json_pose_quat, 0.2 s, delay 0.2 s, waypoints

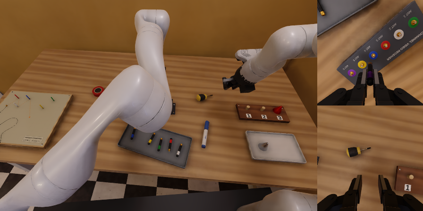R 500 -330 192, 45 0 -89, 1 -100 0, 27. L 552 -17 123, 0 0 -100, 77 64 0, 9. Camera 50 -4 670, 61 -4 -79, -7 -100 0
{"right": {"position": [0.500, -0.330, 0.192], "rotation": [0.001, -0.973, -0.005, -0.229], "gripper": 0.027}, "left": {"position": [0.552, -0.017, 0.123], "rotation": [0.000, 0.425, 0.905, 0.001], "gripper": 0.009}}

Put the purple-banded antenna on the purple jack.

{"right": {"position": [0.500, -0.330, 0.193], "rotation": [0.000, -0.974, -0.008, -0.228]}, "left": {"position": [0.543, -0.077, 0.110], "rotation": [-0.001, 0.465, 0.885, 0.000], "gripper": 0.006}}
